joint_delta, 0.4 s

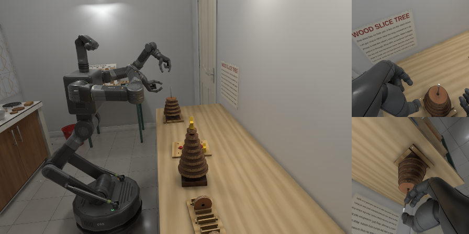R joints 88 9 -74 112 40 -98 -94, 500 64 279, 99 15 -7, -9 13 -99, 18, tips 15 30 124, 24 63 125, 6 64 125, -10 41 64, -22 40 57. L joints 91 46 -49 92 81 -86 45, 548 198 362, -3 -41 -91, -100 9 -1, 19, tips 15 -23 124, 15 -71 125, 6 -43 74, -10 -40 66, -21 -39 60. Torso joints 264. Base. Camera 499 -1508 628, 6 93 -35, 99 -8 -6

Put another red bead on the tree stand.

R509611595498616532543501t500500500i500500500m500501500r500500501l501500502 L499501500500500501500501t500500500i500501500m500500500r500500499l500500499 B500500500
